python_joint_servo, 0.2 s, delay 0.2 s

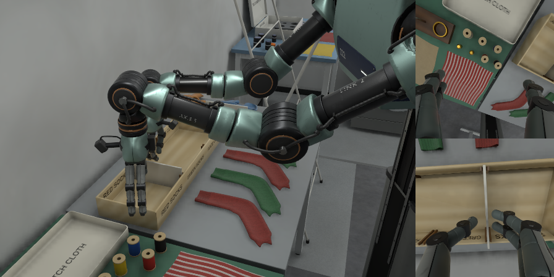R joints 38 2 55 2 -93 -68, 612 -257 127, 0 0 -100, 40 92 0, 23, tips 0 -21 145, 12 19 146, -12 19 146. L joints 44 -17 64 -13 -109 98, 613 97 252, 0 0 -100, 0 -100 0, 126, tips 0 75 145, 12 -74 147, -12 -74 147. Torso joints 880. Base. Camera 487 840 800, -3 -87 -50, -100 4 -1
right.servo_j([0.665, 0.035, 0.961, 0.028, -1.622, -1.179])
right.gripper.move(0.023)
right.move_thumb(0.000, -0.021, 0.145)
right.move_index(0.012, 0.019, 0.146)
right.move_middle(-0.012, 0.019, 0.146)
left.servo_j([0.775, -0.294, 1.122, -0.222, -1.910, 1.705])
left.gripper.move(0.126)
left.move_thumb(0.000, 0.075, 0.145)
left.move_index(0.012, -0.074, 0.147)
left.move_middle(-0.012, -0.074, 0.147)
torso.move(0.880)
base.move(0.000, 0.000, 0.000)

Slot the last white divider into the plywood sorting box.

right.servo_j([0.647, 0.051, 0.993, 0.042, -1.638, -1.186])
right.move_thumb(0.000, -0.020, 0.145)
right.move_middle(-0.012, 0.020, 0.146)
left.servo_j([0.774, -0.295, 1.123, -0.223, -1.911, 1.705])
